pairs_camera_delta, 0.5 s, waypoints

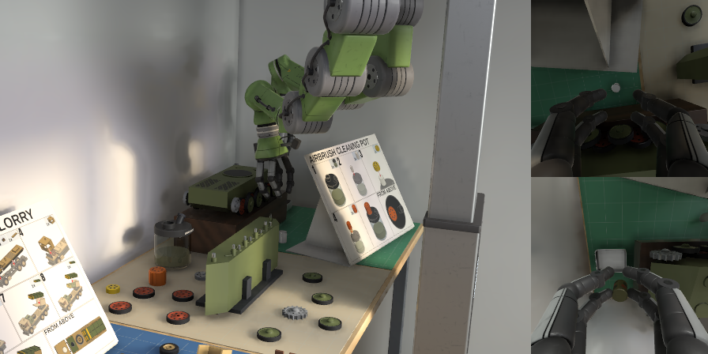R 43 -73 2211, -4 97 22, -36 20 -91, 11, tips 18 -14 146, 18 12 145, -18 18 147, -18 -18 147. L 33 37 1943, 16 98 15, -52 21 -83, 36, tips 19 26 147, 18 -26 147, -18 -26 147, -18 26 147. Base. Camera 639, 4 -97 -24

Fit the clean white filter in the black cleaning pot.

R: position x=+5 y=+87 z=+65 rotation rx=+0.6 ry=+0.5 rz=+0.3 grip=-1 thumb thumb_x=+0 thumb_y=+0 thumb_z=+0 index index_x=+0 index_y=-1 index_z=+0 middle middle_x=+0 middle_y=-6 middle_z=-2 ring ring_x=+0 ring_y=+5 ring_z=-1 | L: position x=+25 y=+78 z=+17 rotation rx=+1.1 ry=+0.6 rz=+0.0 grip=-1 thumb thumb_x=+0 thumb_y=+0 thumb_z=+0 index index_x=+0 index_y=+0 index_z=+0 middle middle_x=+0 middle_y=-1 middle_z=+0 ring ring_x=+0 ring_y=+0 ring_z=+0 | base forward=+0 left=+0 turn_left=+0.0
